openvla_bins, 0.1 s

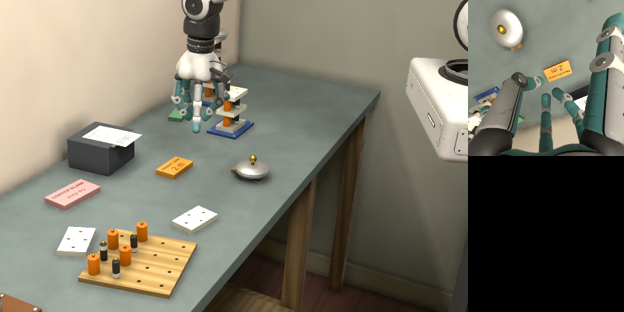R -84 -96 1430, -7 90 43, -96 -18 22, 22, tips 0 -19 146, 111 -36 131, 11 16 147, -11 15 147, -110 -35 132. Camera 673, 5 -90 -43

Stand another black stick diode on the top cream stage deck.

123 138 112 128 128 128 35 128 128 128 128 128 128 128 128 128 128 128 128 128 128 128
